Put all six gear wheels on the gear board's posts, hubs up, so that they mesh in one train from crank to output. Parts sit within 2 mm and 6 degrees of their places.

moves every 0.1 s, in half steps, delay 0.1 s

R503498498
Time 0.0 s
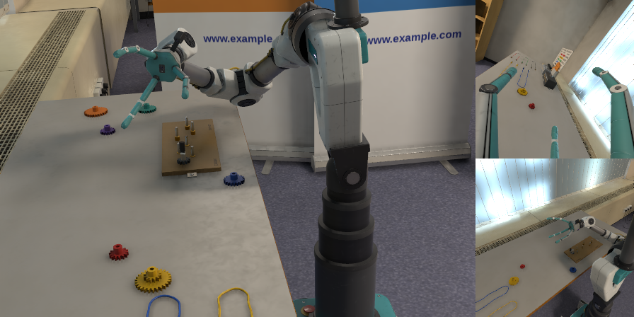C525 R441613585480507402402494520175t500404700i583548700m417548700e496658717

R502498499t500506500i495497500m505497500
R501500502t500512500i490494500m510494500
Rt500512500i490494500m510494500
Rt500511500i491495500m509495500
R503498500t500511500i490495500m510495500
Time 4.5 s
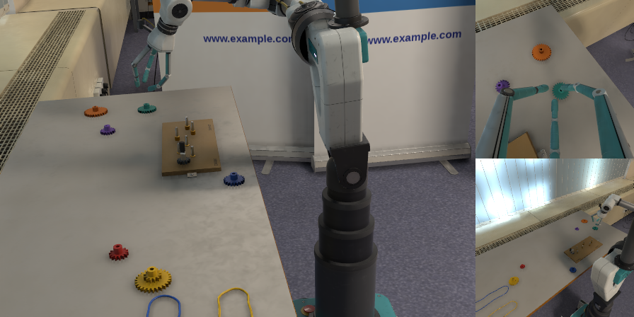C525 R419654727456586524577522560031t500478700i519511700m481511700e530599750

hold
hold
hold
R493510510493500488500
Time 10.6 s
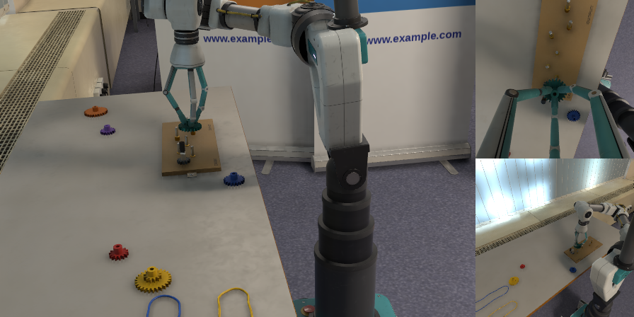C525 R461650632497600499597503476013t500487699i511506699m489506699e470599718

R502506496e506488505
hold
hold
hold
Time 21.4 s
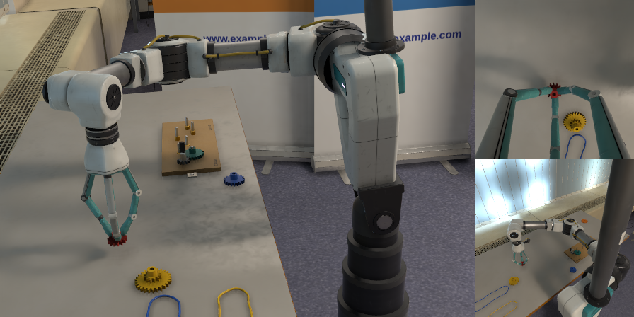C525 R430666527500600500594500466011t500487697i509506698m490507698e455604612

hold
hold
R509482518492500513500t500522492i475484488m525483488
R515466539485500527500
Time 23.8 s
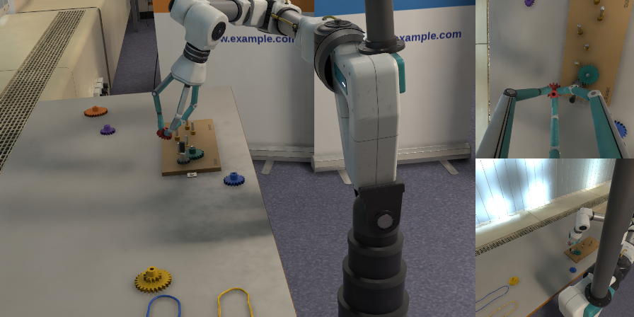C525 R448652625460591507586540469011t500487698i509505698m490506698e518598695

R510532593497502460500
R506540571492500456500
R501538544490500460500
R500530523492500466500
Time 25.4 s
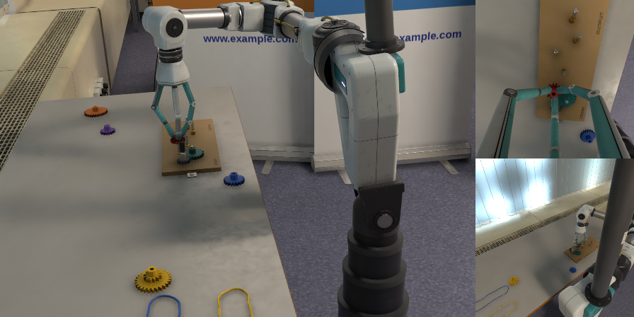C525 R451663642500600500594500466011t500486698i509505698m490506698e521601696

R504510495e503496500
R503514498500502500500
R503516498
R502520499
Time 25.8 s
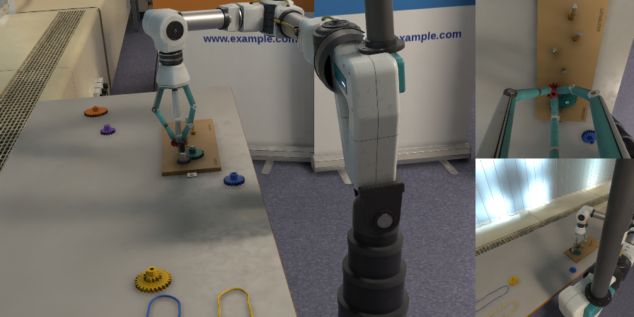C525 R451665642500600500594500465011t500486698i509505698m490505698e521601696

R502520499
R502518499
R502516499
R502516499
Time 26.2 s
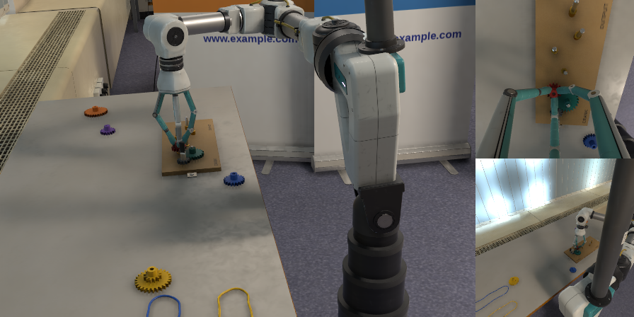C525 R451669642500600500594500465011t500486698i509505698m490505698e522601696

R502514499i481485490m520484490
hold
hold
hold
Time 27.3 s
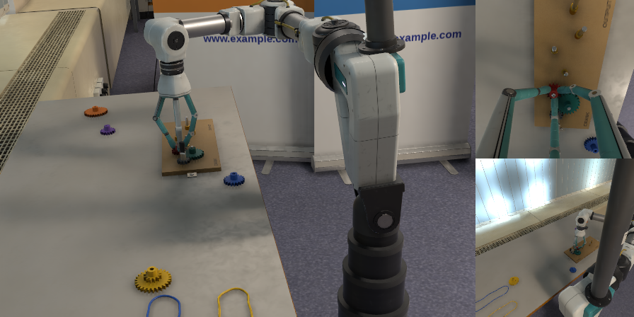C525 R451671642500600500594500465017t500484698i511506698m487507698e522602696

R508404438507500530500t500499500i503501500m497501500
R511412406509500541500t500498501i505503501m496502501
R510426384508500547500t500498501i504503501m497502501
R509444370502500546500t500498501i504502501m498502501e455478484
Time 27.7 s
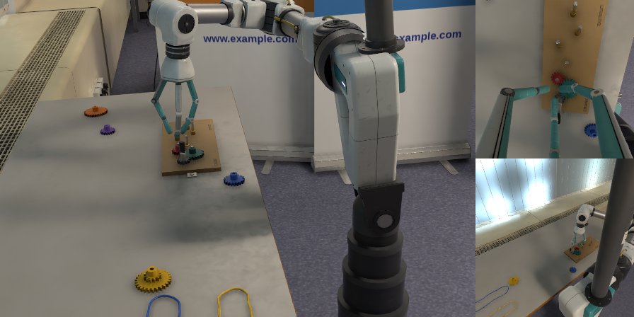C525 R451657634486599503593514465024t500481699i515508698m484509698e521599696

R508456366496500541500t500498500e439478473
R507464364490500530500i501501500m499501500
R506472362487500520500t500499500
R502476360484498512500
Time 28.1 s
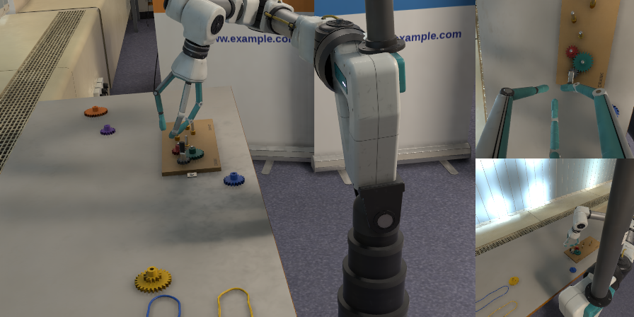C525 R451649613463593503587535465030t500478699i518510699m482510699e510596691

R502480360483498508500
R502484360481496505500
R502488360480496503500e413494428
R502492360481498502500e413496423
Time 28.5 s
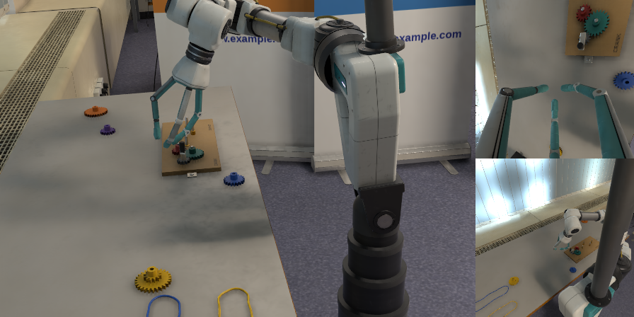C525 R450645590458590494585537462031t500478699i518511699m481511699e491594680

R502494360483498501500e416496416
R502498360482498499500e423500408
R499502360483496498500e429504406
R500504362483496498500
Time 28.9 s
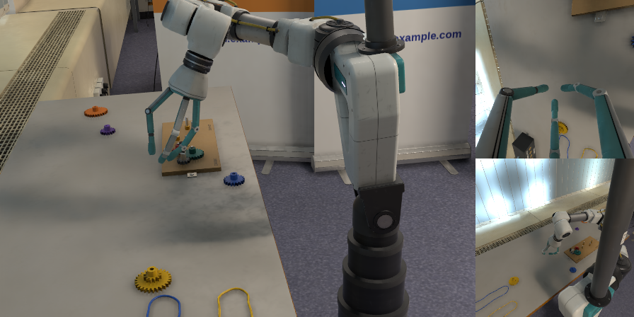C525 R450644566458589485585533459031t500478699i518511699m481511699e475592664

R500508362485498497500
R502512360485498497500
R502516360485498497500
R500522362486498495500e458520396
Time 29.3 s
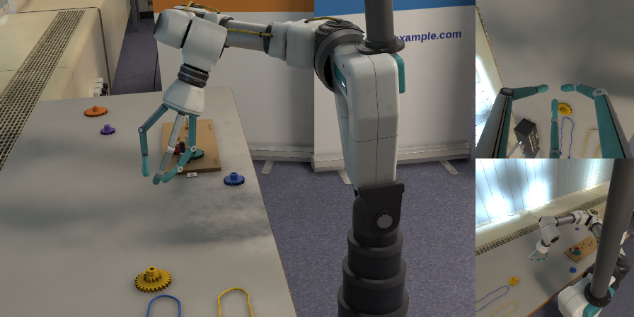C525 R450646543460589476586528458031t500478699i518511699m481511699e464594645

R499528363490498493500
R497536364498498487500
R497544367503498480500
R495558381513498475500
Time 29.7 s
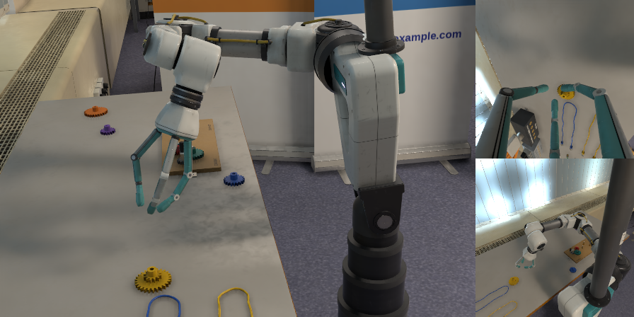C525 R449650520465589471588521457031t500478699i518511699m481511699e457597626

R495570401520500470500
R496576432526500468500
R497576460530502467500
R495564481532500466500
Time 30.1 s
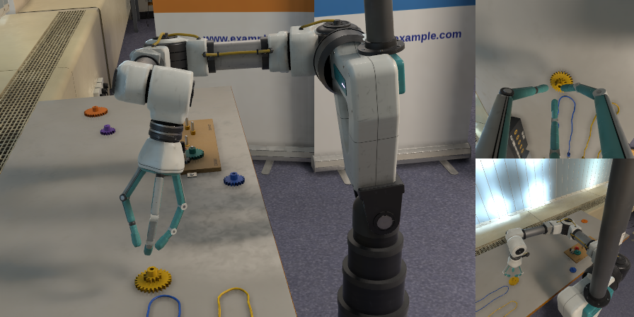C525 R449662503480596481591511459031t500478699i518511699m481511699e454602604

R497548490531500469500
R498528494523500477500
hold
hold
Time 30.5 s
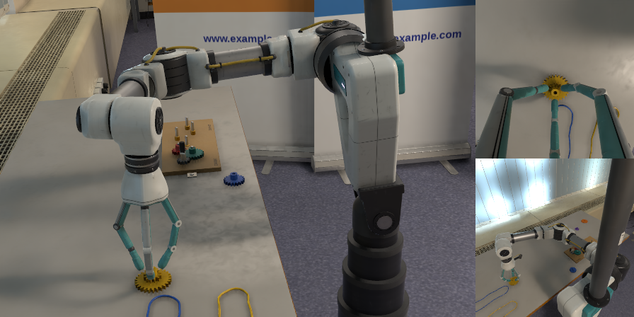C525 R450671501498600498592501460031t500478699i518511699m481511699e455606591

hold
hold
hold
R503500498t500505500i497498500m504498500
hold
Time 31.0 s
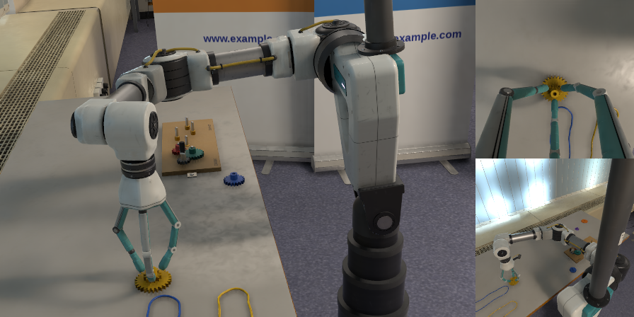C525 R450672502500600500592500460031t500478699i518511699m481511699e456606590

R506502498t500505500i497498500m504498500
Rt500505500i497498500m504498500
Ri497498500
R502498499t500499500i497498501m499500500
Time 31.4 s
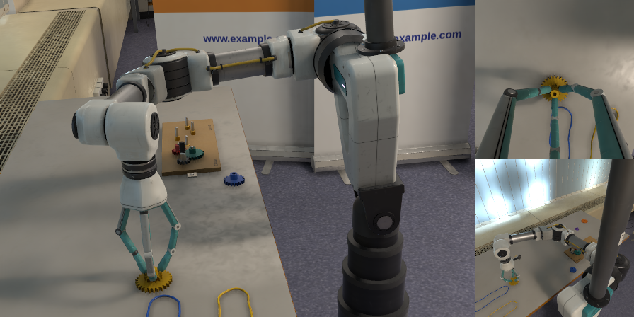C525 R450672501500600500592500460019t500485700i514508699m486508699e456606590

R502492499t500506498i495497498m507495497
R502480499t500507497i493496497m509494496
R501456504t500509498i492496497m510494497
R502438509t500508498i491495497m510494497
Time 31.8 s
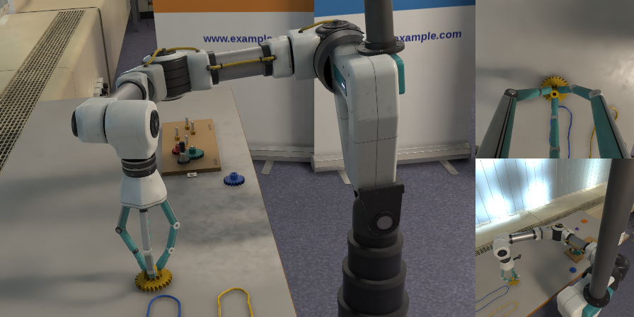C525 R450671502500600500592500460014t500487698i511506698m488507698e456606590

R502448509t500509497i490494496m511493496
R504468505t500510497i489493496m513492495
Rt500511496i487492495m514491494
Rt500511496i486491494m516490493
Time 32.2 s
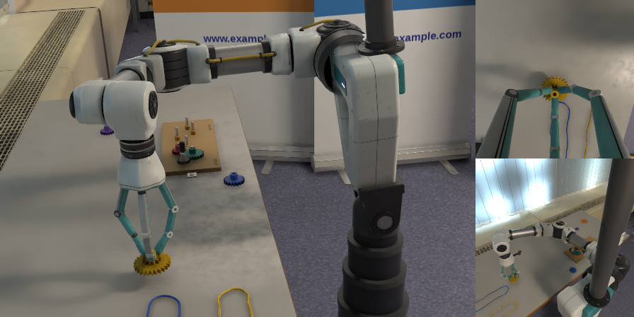C525 R450663503500600500592500460013t500488699i511506698m489507699e455602591

Ri487492495m515490494
Rt500510496i488493495m514491494
R503488508495500506500
R506472528485502517500t500509497
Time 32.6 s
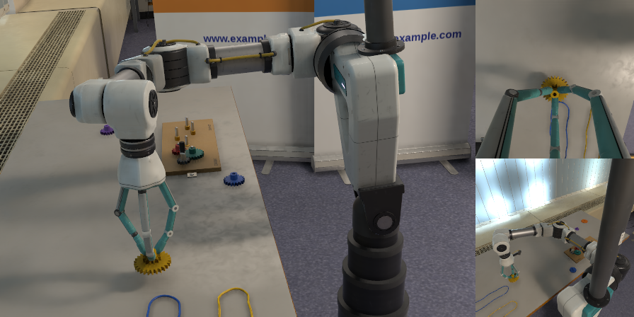C525 R450663503500600500592500460012t500488698i511506698m489507699e455601591

R509454558476502528500t500511497i486493495m515490494
R512442589471502535500t500512496i485492494m516489493
R514440610471502537500
R515446625472502536500t500511496i487492494m515490493
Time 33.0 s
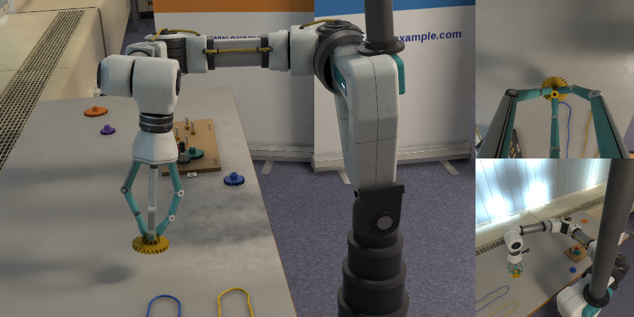C525 R450656512484598487590509458012t500488698i510506698m489507699e454599606

R515454629478504534500i487493495m515491494
R515460632487504530500t500510497i488493495
R514466630495506524500
R511470630504506515500e555484629
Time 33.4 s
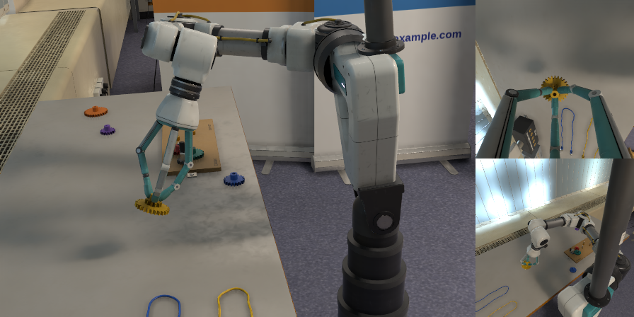C525 R451648533465590475587521455012t500488698i510506698m489507699e459597634

R508474630507506510500e563482623
R508476630511506504500
R509480631514506502500
R509482631516508501500i488494496m514491495
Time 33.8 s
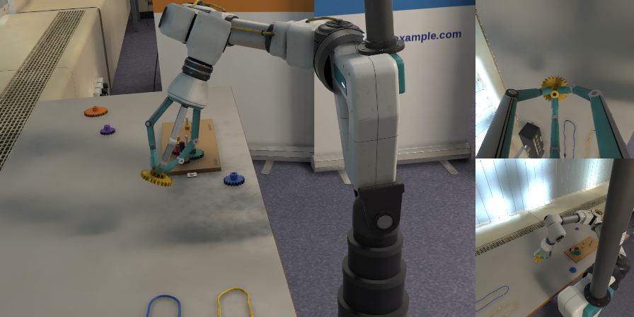C525 R451644556459589479583528452012t500488699i510506698m489507699e469594655

R507486631517508499500
R507488631516508498500
R507492631518506497500e598500596
R507492631516506495500t500508497i490494496m512492495
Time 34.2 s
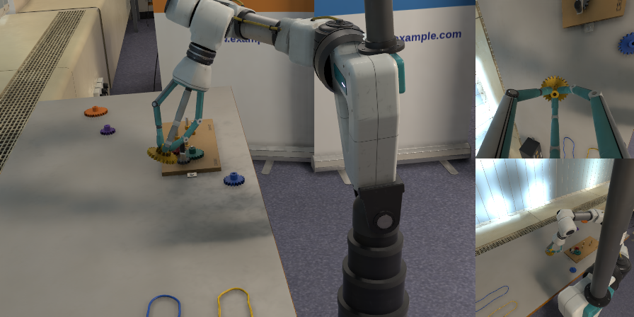C525 R452642579458590489582532452013t500488699i511507698m489507699e482593671

R507496631516508495500i491495497
R507498631516508495500t500507498
R507502631518508497500
R508504632517508499500t500508498i490495496
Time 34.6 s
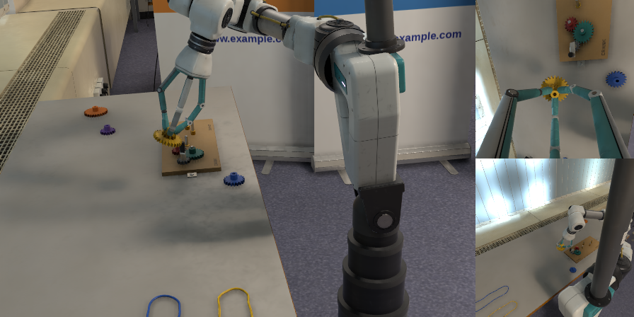C525 R453642602460592498581534451013t500488699i511507699m489507699e499594685

R508508632517508502500
R509512631517506502500
R508516630514506499500t500507498i492496497m511493496
R505522629514506495500i493496498m510493496
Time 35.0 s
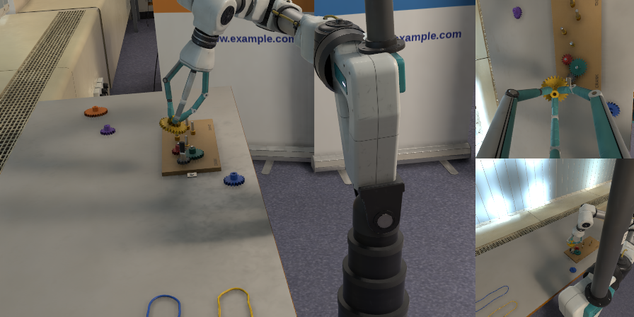C525 R454643625460591508579539452013t500488699i511507699m489507699e518596695

R505530625508506487500t500506498
R501538620502506476500m509494496
R499546601493504468500i493497497
R497554578485504461500t500505498i494497497
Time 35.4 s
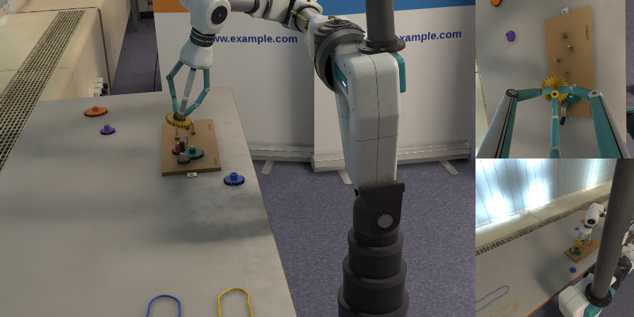C525 R454649646469594512580533450013t500488699i511507699m489507699e536598700

R495554549484502462500m508494497
R495544526485502467500t500506498i493496498m509494497
R497530510487502472500t500510497i489494496m513492495
R498518501490502480500t500511496i488493495m515491493
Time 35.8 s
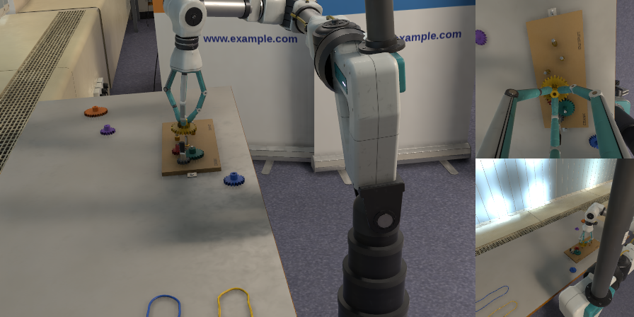C525 R455658654490599503584510447013t500488699i511507698m489507699e536599700

R499512498492500486500m514491494
Rt500509497i489494496m513491494
R502504499496500495500
hold
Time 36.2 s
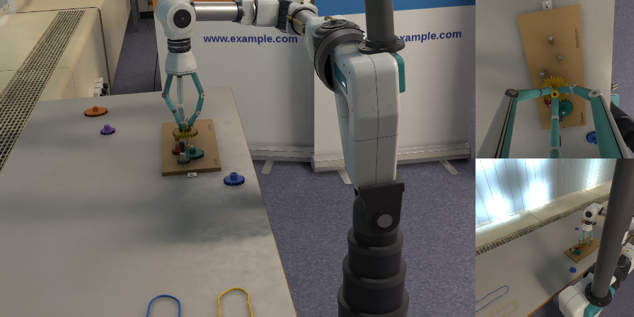C525 R455661654498600499585501447012t500488698i511506698m489507698e533600699

hold
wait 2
R504498495
R504500495
R504504495
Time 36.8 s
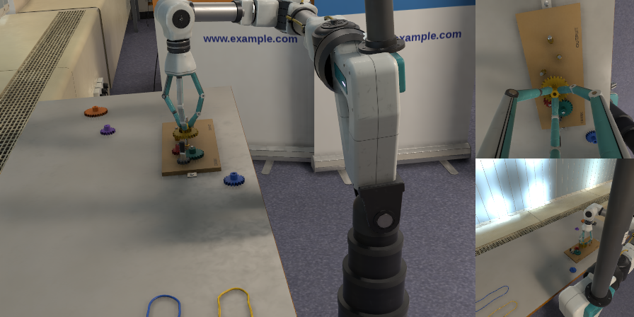C525 R455661654499600498585500447013t500488699i511506698m489507698e532600699

R502508496
R503514498
R503516498
R503518498
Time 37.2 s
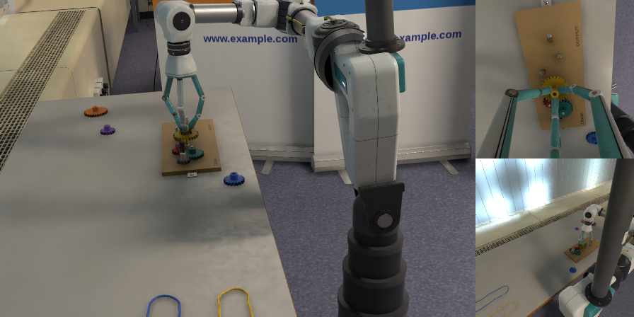C525 R455663654499600498585500447013t500488699i511506698m489507698e532600699

R503518498
R503518498
R503518498
R503516498
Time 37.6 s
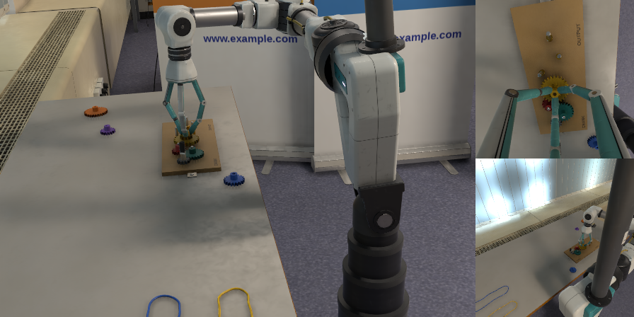C525 R455666654499600498585500447013t500488699i511506698m489507698e533600699

R502512499
hold
R502502499t501510497i488495496m513490494
hold
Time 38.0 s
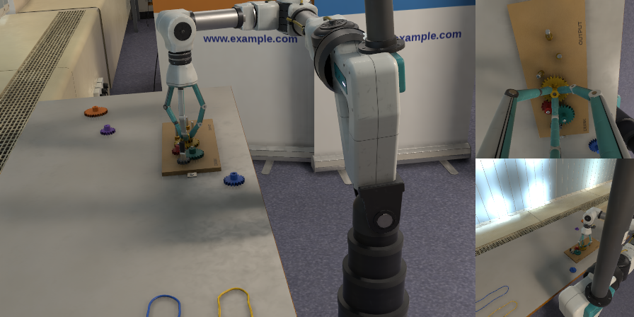C525 R455669654499600498585500447013t500488699i511506698m489507698e533601699

hold
R503502498t500505498i494497498m507495497
Rt500499500i500499500m501500500
Ri501500500m499500500
R502498499t500499500i502501500m499501500
R502480499t500498500i502502500m498501500
R498458497501500502500t500497500i503502500m498501500
R472440489505500514500t500494500i505503500m495503500
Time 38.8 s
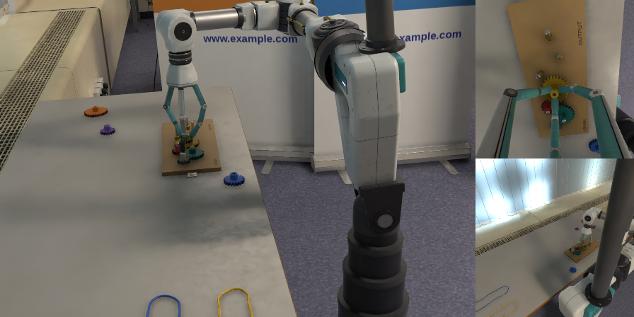C525 R455669654499600498585500447017t500485699i513507698m487508699e533601699

R444438482512500529500t500494501i505502501
R415452474515498539500i503502501m496502501
R400466471516498543500i502501501e461494492
R390478471516498543500e457494490
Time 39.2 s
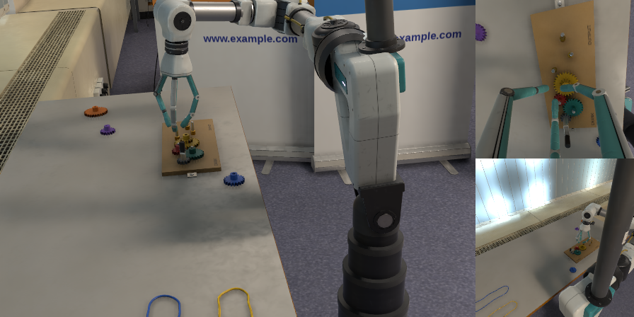C525 R447660652486599503584513447029t500479699i518510699m482511699e530600698

R387484470516498543500
R384490470513498538500
R383492471510498533500
R381498472507496525500
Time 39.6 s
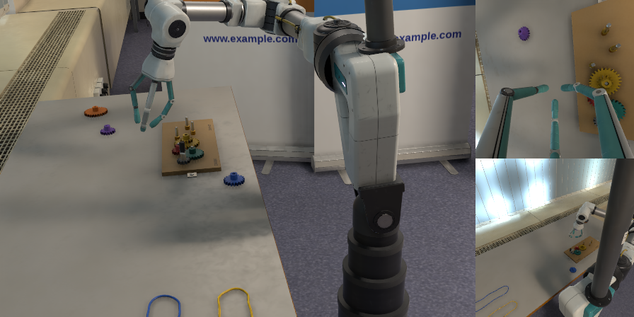C525 R426657648464593511579537450031t500479700i519511699m481511700e521599696

R382500474503496520500
R388502475502496516500
R399506476500498513500
R414512480500498510500
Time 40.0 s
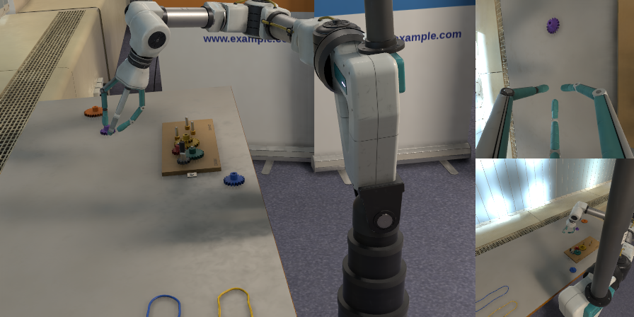C525 R406657644453587512575547453031t500479700i519511699m481511700e508601691

R432516484500498510500e464506479
R459512489
hold
hold
